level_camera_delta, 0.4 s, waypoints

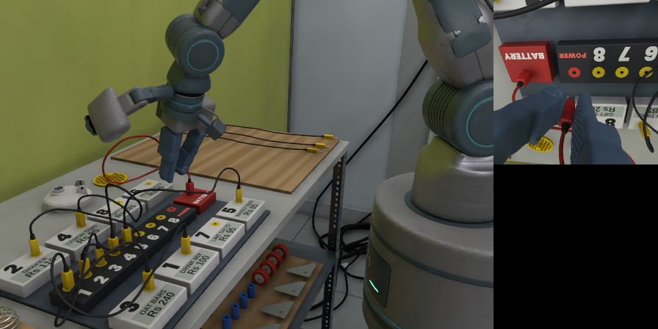R -142 313 768, -25 94 23, -68 0 -73, 12. Base. Camera 1283, 0 36 93, 100 0 0

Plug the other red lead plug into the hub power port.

R501511499500500500488 B500500500
